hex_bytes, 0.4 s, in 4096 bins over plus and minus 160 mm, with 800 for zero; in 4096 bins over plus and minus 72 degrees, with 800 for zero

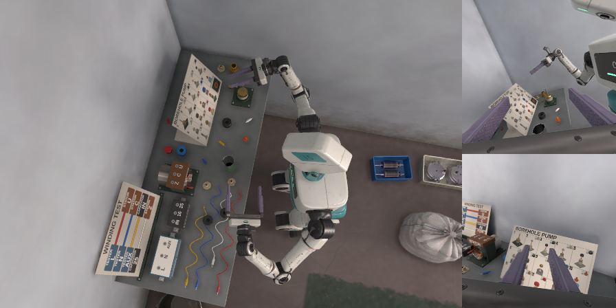R -66 1580 837, -95 27 -19, -17 9 98, 42. L -10 1558 298, 0 7 100, 98 21 -1, 128. Base. Camera 1912, -4 96 28, 100 4 0

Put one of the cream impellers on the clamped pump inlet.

51EBC892F74076C83CACA800800800800800800000800800800
